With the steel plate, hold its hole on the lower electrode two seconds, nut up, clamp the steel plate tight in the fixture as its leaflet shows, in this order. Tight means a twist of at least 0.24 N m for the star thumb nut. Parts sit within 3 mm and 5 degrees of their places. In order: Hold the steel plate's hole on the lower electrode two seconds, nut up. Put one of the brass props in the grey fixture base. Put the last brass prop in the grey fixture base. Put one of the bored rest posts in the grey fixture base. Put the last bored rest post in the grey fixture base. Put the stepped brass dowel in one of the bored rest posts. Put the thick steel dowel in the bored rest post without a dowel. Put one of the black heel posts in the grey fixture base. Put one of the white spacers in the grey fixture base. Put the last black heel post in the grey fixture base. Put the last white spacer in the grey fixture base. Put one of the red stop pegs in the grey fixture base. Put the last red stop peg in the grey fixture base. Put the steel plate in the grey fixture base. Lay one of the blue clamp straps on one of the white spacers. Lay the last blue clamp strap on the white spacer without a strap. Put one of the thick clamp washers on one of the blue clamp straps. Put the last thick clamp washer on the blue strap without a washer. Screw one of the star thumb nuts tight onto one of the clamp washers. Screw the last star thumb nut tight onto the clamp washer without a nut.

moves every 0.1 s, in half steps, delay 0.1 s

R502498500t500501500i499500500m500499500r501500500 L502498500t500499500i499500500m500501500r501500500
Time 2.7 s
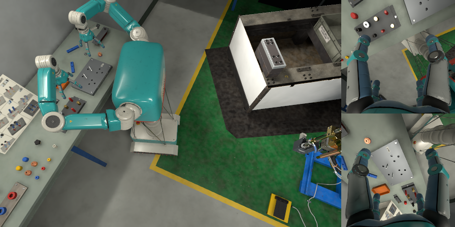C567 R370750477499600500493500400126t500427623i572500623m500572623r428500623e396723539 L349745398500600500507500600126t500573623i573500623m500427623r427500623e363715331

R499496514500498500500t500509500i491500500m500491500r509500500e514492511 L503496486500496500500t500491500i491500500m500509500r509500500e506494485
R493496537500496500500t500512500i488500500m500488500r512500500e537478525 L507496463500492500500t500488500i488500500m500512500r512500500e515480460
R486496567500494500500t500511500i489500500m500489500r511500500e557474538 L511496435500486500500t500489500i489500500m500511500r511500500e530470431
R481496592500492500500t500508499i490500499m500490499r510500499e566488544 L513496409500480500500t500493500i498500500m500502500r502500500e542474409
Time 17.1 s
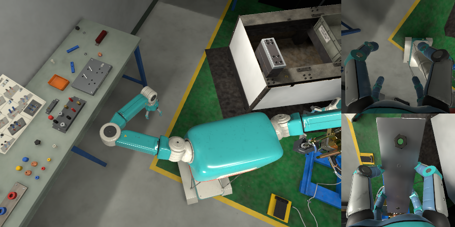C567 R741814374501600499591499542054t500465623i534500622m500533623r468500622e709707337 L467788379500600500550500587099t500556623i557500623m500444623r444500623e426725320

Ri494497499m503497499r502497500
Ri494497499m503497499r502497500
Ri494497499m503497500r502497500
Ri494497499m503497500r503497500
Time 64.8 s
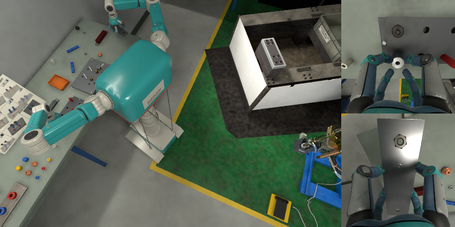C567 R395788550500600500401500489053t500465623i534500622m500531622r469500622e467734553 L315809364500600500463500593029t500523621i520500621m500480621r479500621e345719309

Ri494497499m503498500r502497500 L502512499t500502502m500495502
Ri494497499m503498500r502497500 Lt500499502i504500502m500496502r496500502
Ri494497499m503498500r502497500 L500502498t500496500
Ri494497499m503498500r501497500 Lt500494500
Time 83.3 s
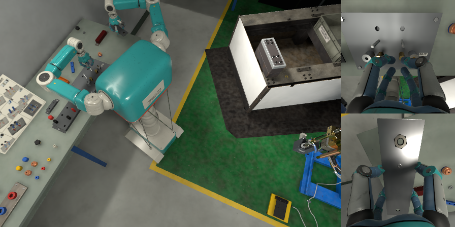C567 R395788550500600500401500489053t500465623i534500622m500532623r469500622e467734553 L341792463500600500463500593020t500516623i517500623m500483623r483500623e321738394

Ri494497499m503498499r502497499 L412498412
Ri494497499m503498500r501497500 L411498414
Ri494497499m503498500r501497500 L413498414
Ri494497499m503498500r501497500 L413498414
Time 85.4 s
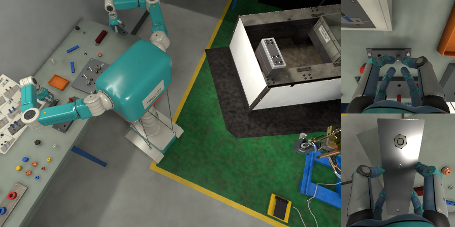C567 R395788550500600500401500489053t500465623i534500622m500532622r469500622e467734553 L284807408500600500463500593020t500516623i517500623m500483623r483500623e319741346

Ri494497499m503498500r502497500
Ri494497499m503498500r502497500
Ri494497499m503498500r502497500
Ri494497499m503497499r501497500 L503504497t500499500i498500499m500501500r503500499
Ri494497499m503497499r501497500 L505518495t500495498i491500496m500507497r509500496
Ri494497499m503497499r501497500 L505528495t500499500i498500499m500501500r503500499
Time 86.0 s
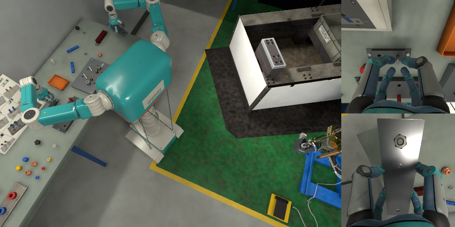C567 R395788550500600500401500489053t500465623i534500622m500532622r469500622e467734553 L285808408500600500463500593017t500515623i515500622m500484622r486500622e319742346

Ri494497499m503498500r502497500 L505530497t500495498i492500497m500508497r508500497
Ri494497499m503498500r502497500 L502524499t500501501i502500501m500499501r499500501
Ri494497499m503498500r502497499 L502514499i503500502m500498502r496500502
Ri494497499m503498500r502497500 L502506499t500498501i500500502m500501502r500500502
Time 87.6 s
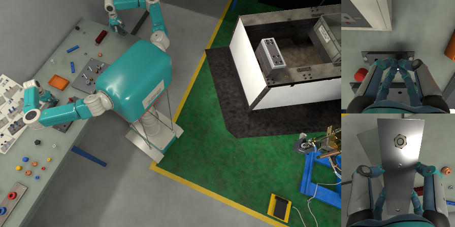C567 R395788550500600500401500489054t500465623i534500622m500532623r469500622e467734553 L285811408500600500463501593003t500509622i508500622m500492623r492500622e319743346

Ri494497499m503497499r501497500 L561434539e499466504
Ri494497499m503497499r501497500 L588458555
Ri494497499m503498500r502497500 L604480565
Ri494497499m503498500r502497500 L609490569
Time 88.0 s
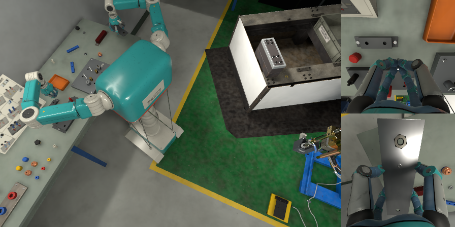C567 R395788550500600500401500489053t500465623i534500622m500531622r469500622e467734553 L303800420500600500463500593003t500509622i508500622m500492623r492500622e318738350

Ri494497499m503498500r502497499 L609494569
Ri494497499m503498499r502497499 L609496569
Ri494497499m503498499r501497499 L606496566
Ri494497499m503498500r501497500 L602496563500500498500
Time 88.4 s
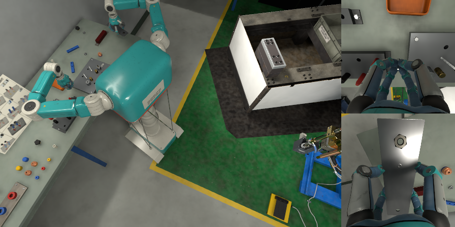C567 R395788550500600500401500489053t500465623i534500622m500532622r469500622e467734553 L327800435500600500463500593003t500509622i508500622m500492623r492500622e317741364

Ri494497499m503498500r501497500 L590496556e503506577
Ri494497499m503498500r501497500 L572496544e505504565
Ri494497499m503498500r502497500 L549496528e505500542
Ri494497499m503498500r502497500 L522496511e502502517
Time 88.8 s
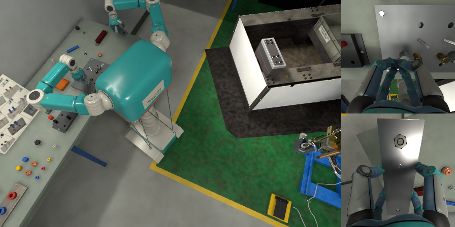C567 R395788550500600500401500489053t500465623i534500622m500532622r469500622e467734553 L342800445500600500463500593003t500509622i508500622m500492623r492500622e318742378

Ri494497499m503497500r501497500 Le501502504
Ri494497499m503497499r501497500
Ri494497499m503497499r501497500
Ri494497499m503498499r501497499
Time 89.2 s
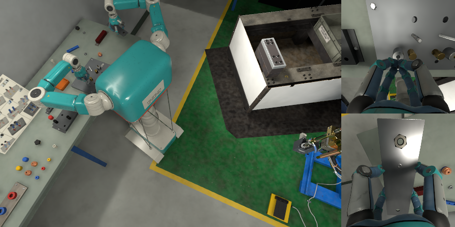C567 R395788550500600500401500489053t500465623i534500622m500531622r469500622e467734553 L343800446500600500463500593003t500509622i508500622m500492623r492500622e318742379

Ri494497499m503498500r502497500
Ri494497499m503498500r502497500
Ri494497499m503498500r501497500 L500498498
Ri494497499m503498500r502497500
Ri494497499m503498499r502497499
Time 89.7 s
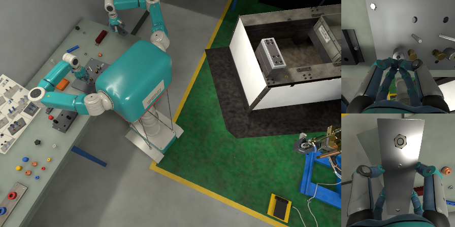C567 R395788550500600500401500489053t500465623i534500622m500532622r469500622e467734553 L343800446500600500463500593003t500509622i508500622m500492623r492500622e318743378

Ri494497499m503498499r502497499 Li488501493r513501493
Ri494497499m503498500r501497500 Li488501493r513501493
Ri494497499m503498500r501497500 L502500499i488501493r513501493
Ri494497499m503498500r501497500 L504504499i488501493r513501493
Ri494497499m503497500r502497500 L504506499i488501493r513501492
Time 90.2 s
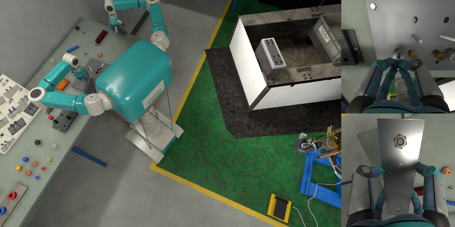C567 R395788550500600500401500489053t500465623i534500622m500532622r469500622e467734553 L343801446500600500463500593003t500509622i508500622m500492623r492500623e318743378

Ri494497499m503497500r502497500 L502506500i488502493r513502492
Ri494497499m503498500r502497500 L502506500i488502493r513502492
Ri494497499m503498499r502497499 L502506499i488502493r512502493
Ri494497499m503498499r501497499 L502506499i488502493r512502493
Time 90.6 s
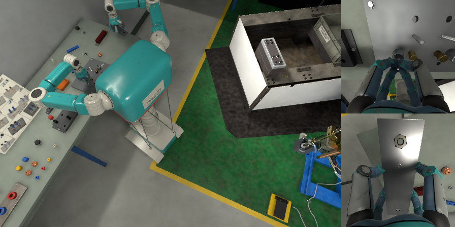C567 R395788550500600500401500489053t500465623i534500622m500532622r469500622e467734553 L343804446500600500463500593003t500509622i508500622m500492623r492500623e318744379

Ri494497499m503498499r501497499 L502506499i488502493r513502493
Ri494497499m503498500r501497500 L502506500i488502493r513502493
Ri494497499m503498500r501497500 L502506500i488502493r513502493
Ri494497499m503498500r501497500 L500506498i488502493r513502492
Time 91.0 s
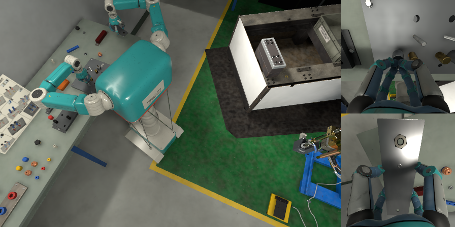C567 R395788550500600500401500489053t500465623i534500622m500532622r469500622e467734553 L343805446500600500463500593003t500509622i508500622m500492623r492500623e318746379

Ri494497499m503498500r502497500 L500504498i488502493r513502492
Ri494497499m503498500r502497500 L502504499i488502493r513502492
Ri494497499m503498500r501497500 L502500499i488502493r513502493
Ri494497499m503497499r501497500 Lt500491495i487502492m499513493r513502492
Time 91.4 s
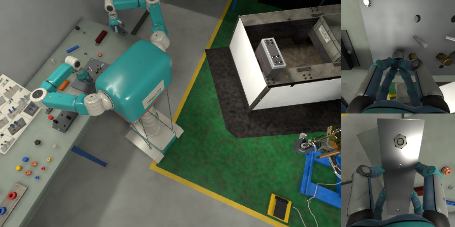C567 R395788550500600500401500489054t500465623i534500622m500532623r469500622e467734553 L343807446500600500463500593003t500509622i508500622m500492623r492500623e318746379

Ri494497499m503497499r501497500 L500498498t500490495i486502492m499514492r514502492
Ri494497499m503497499r501497500 Lt500490494i486502492r514502491
Ri494497499m503498500r502497500 Li486502492r514502491
Ri494497499m503498500r502497500 Li486502492r514502491
Ri494497499m503498500r502497500 Li486502492r514502492
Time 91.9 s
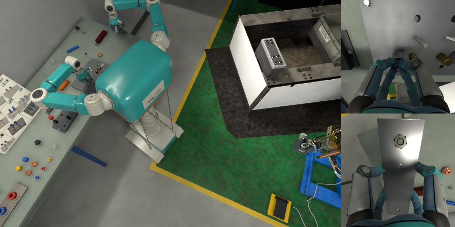C567 R395788550500600500401500489053t500465623i534500622m500532622r469500622e467734553 L343807446500600500463500593003t500508622i508500622m500492623r492500622e318746379

Ri494497499m503498500r502497500 Lt500492495i488502493m500512493r512502493
Ri494497499m503498500r502497500 Lt500496498i495501497m500505497r505501497
Ri494497499m503498499r502497499 Lt500501500i501500500m500499500r499500500
Ri494497499m503497499r502497499 Lt500502500i502500500m500498500r498500500
Ri494497499m503497499r501497499 Lt500503500i503500500m500497500r497500500
Ri494497499m503498500r501497500 Lt500504500i504500500m500496500r496500500
Ri494497499m503498500r501497500 Lt500505500i505500500m500494500r495500500
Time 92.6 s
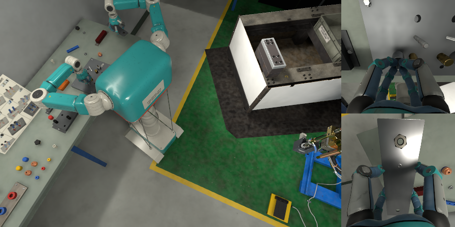C567 R395788550500600500401500489053t500465623i534500622m500532622r469500622e467734553 L343807446500600500463500593010t500512623i512500622m500489623r489500622e318746379

Ri494497499m503498500r501497500 Lr495500500
Ri494497499m503498500r502497500 Li503500501
Ri494497499m503498500r502497500 Lt500501501i502500501r498500501
Ri494497499m503498500r502497500
Ri494497499m503497500r501497500 L502494499t500501500m500499500
Ri494497499m503497499r501497499 Li502500500
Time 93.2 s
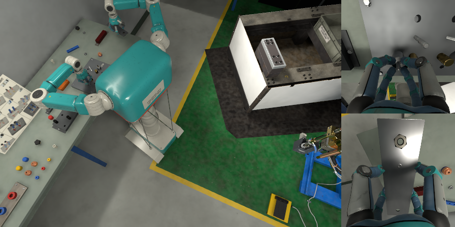C567 R395788550500600500401500489054t500465623i534500622m500532623r469500622e467734553 L343807446500600500463500593019t500516623i516500623m500484623r484500623e318746379

Ri494497499m503497499r502497499 L500494500i501500500
Ri494497499m503498499r502497499 L500492500
Ri494497499m503498500r501497500 L502478499
Ri494497499m503498500r501497500 L501460494t500503500i503500500m500497500r497500499
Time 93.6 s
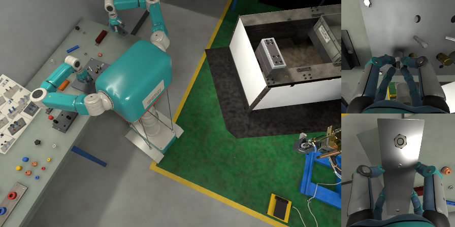C567 R395788550500600500401500489053t500465623i534500622m500532622r469500622e467734553 L343805446500600500463500593020t500517623i517500623m500483623r484500623e318745379

R502496499i494497499m503498500r501497500 L491456467t500506500i506500500m500494500r494500499
Ri494497499m503498500r501497500 L479464431r494500500
Ri494497499m503498500r501497500 L469478402
Ri494497499m503498500r501497500 L463490385
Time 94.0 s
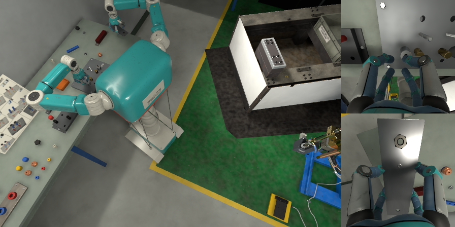C567 R395788550500600500401500489053t500465623i534500622m500532623r469500622e467734553 L339797433500600500463500593031t500522623i522500623m500478623r478500623e317740364

Ri494497499m503497499r502497500 L461496378
Ri494497499m503497499r502497500 L460498380
Ri494497499m503497499r502497500 L460498380
Ri494497499m503498500r501497500 L460496380
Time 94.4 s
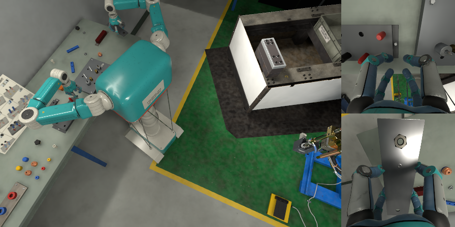C567 R395788550500600500401500489053t500465623i534500622m500531622r469500622e467734553 L330798406500600500463500593032t500523623i522500623m500478623r478500623e323734335

Ri494497499m503498500r501497500 L464498383
Ri494497499m503498500r502497500 L464502389
Ri494497499m503498500r502497500 L472508409
Ri494497499m503498499r502497499 L478514435
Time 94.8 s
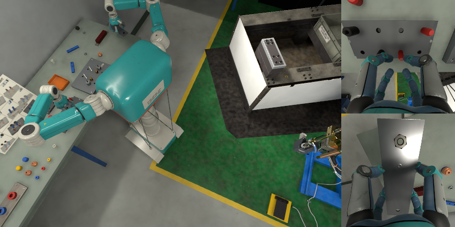C567 R395788550500600500401500489053t500465623i534500622m500532622r469500623e467734553 L322799382500600500463500593032t500523623i523500623m500478623r478500623e338724315

Ri494497499m503498499r502497499 L488510464
Ri494497499m503498499r501497499 L497502487500500502500
Ri494497499m503498500r501497500
Ri494497499m503498500r501497500
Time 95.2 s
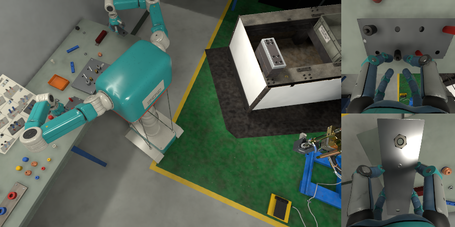C567 R395788550500600500401500489053t500465623i534500622m500532622r469500622e467734553 L321800378500600500464500593032t500523623i523500623m500478623r478500623e340722313

Ri494497499m503498500r501497500
Ri494497499m503498500r502497500
Ri494497499m503498500r502497500
Ri494497499m503498500r502497500 L501496502
Ri494497499m503498500r501497500
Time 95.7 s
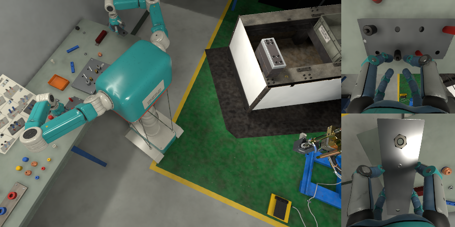C567 R395788550500600500401500489053t500465623i534500622m500532622r469500622e467734553 L321800378500600500464500593032t500523623i523500623m500478623r478500623e340722313

Ri494497499m503497500r501497500
Ri494497499m503497500r501497500 L500498498
Ri494497499m503497499r501497499
Ri494497499m503498499r502497499 L501504496t500499500i498500500m500501500r502500500
Ri494497499m503498499r502497499 L501522494t500495498i492500497m500507497r508500497
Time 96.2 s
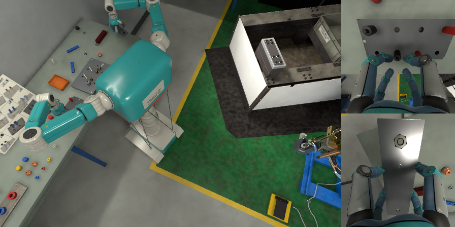C567 R395788550500600500401500489053t500465623i534500622m500532622r469500622e467734553 L321802378499600500464500593031t500522623i522500623m500478623r478500623e340723313

Ri494497499m503498500r501497500 L501536494t500499500i498500500m500501500r502500500
Ri494497499m503498500r501497500 L503540497t500495498i492500497m500508497r508500497
Ri494497499m503498500r501497500 L502532499t500501501i501500501m500498501r499500501
Ri494497499m503498500r501497500 L502518499i503500501m500498501r497500501
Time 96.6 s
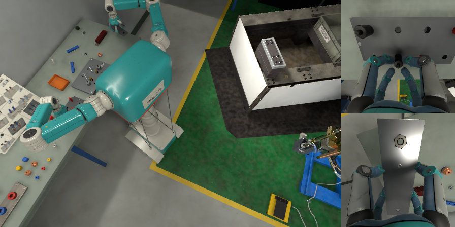C567 R395788550500600500401500489053t500465623i534500622m500532622r469500622e467734553 L321810377500600500464500593024t500519622i517500622m500482621r483500622e338726314

Ri494497499m503498500r501497500 L500506498t500499502i499500502m500500502r496500502
Ri494497499m503498500r501497500 L500502498t500497501r498500501
Ri494497499m503497499r501497500 Lt500496500m500503500
Ri494497499m503497499r502497500 L502498500t500495500i495500500m500505500
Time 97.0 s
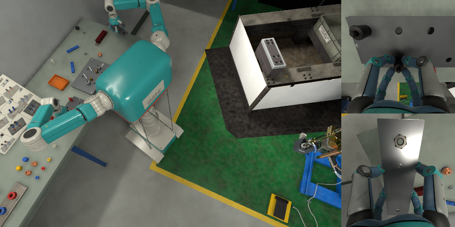C567 R395788550500600500401500489053t500465623i534500622m500532622r469500622e467734553 L321811377500600500464500593021t500517623i516500623m500483623r480500623e338727314

Ri494497499m503497499r502497500 Lt500495500
Ri494497499m503498500r502497500 Lt500499500i498500500m500501500r501500500
Ri494497499m503498500r502497500 Lt500496497i493500496m500506497r507500497
Ri494497499m503498500r502497500 L502490499t500493495i488500493m500511493r512500494
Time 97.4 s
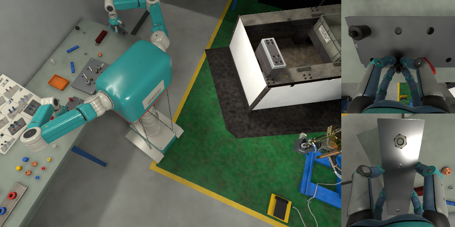C567 R395788550500600500401500489053t500465623i534500622m500532622r469500622e467734553 L321811377500600500464500593016t500514623i513500623m500485623r483500622e338727314

Ri494497499m503498500r501497500 L502470499t500491495i486500492m500514492r514500493
Ri494497499m503498499r501497499 L503446507i489500494m500512494r511500495
Ri494497499m503498499r502497499 L504428528
Ri494497499m503498499r502497499 L508430555i488500493m500513493r513500494e477496528
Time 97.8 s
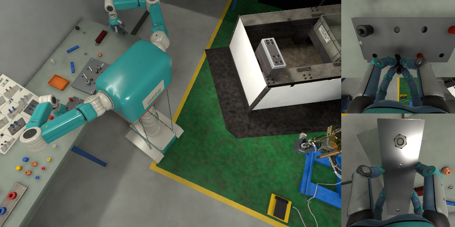C567 R395788550500600500401500489053t500465623i534500622m500532622r469500622e467734553 L321799381499600500464500593014t500514622i512500622m500485622r483500622e338724314

Ri494497499m503498500r501497500 L514452590t500490495i486500492m500515492r514500493
Ri494497499m503498500r501497500 L518474615t500489494i484500491m500517491r516500492
Ri494497499m503498500r501497500 L519488621500500498500
Ri494497499m503498500r501497500 L519494621
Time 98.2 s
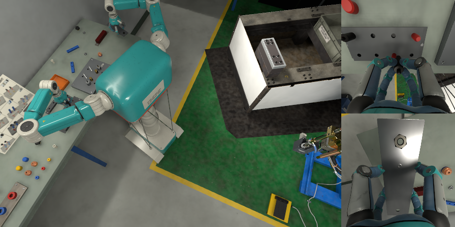C567 R395788550500600500401500489053t500465623i534500622m500532622r469500622e467734553 L325795406500600500464500593014t500513622i512500622m500486622r484500621e325731332

Ri494497499m503498500r501497500 L521494622e451532620
Ri494497499m503498500r501497500 L521494622e465522625
Ri494497499m503498500r502497500 L520496624
Ri494497499m503498500r502497500 L519496621
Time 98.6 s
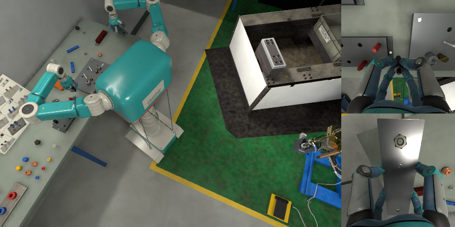C567 R395788550500600500401500489054t500465623i534500622m500532622r469500622e467735553 L329795434501600500464500593014t500513622i512500622m500486622r484500621e317738360

Ri494497499m503497500r502497500 L519494621
Ri494497499m503497500r501497500 L521494622
Ri494497499m503497499r501497499 L521496622
Ri494497499m503498499r501497499 L520502618
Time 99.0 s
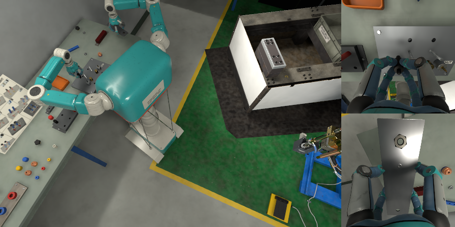C567 R395788550500600500401500489053t500465623i534500622m500532623r469500622e467735553 L332795458501600500463500593014t500513622i512500622m500486622r484500621e319740387

Ri494497499m503498499r502497499 L519512611
Ri494497499m503498500r501497500 L515526592
Ri494497499m503498500r501497500 L509538560
Ri494497499m503498500r501497500 L504538528
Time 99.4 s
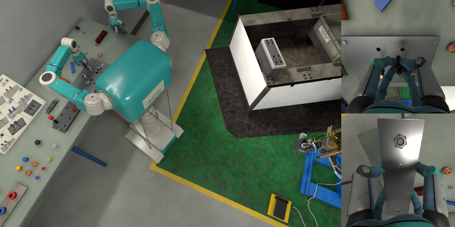C567 R395788550500600500401500489053t500465623i534500622m500532622r469500622e467735553 L336801478500600500464501593014t500513622i512500622m500486622r484500621e328744407

Ri494497499m503498499r502497500 L502520509
Ri494497499m503498499r502497500
Ri494497499m503498500r501497500
Ri494497499m503498500r501497500
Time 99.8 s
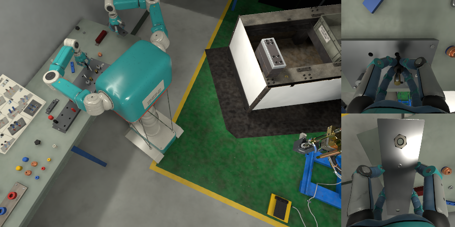C567 R395788550500600500401500489053t500465623i534500622m500532622r469500622e467735553 L336804480500600500464500593014t500513622i512500622m500486622r484500621e329746408

Ri494497499m503498500r501497500
Ri494497499m503497500r501497500
Ri494497499m503498500r501497500 L501498496
Ri494497499m503498500r502497500
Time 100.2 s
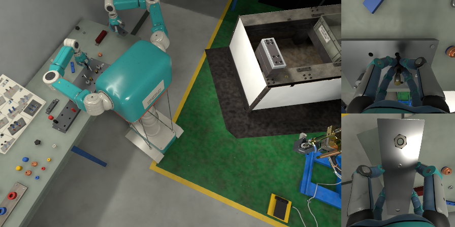C567 R395788550500600500401500489053t500465623i534500622m500532623r469500622e467735553 L335804479500600500463500593014t500513622i512500622m500486622r484500621e329746407

Ri494497499m503498499r502497500
Ri494497499m503498499r502497500 L502496499i485499492m500517490
Ri494497499m503498499r501497499
Ri494497499m503498500r501497500
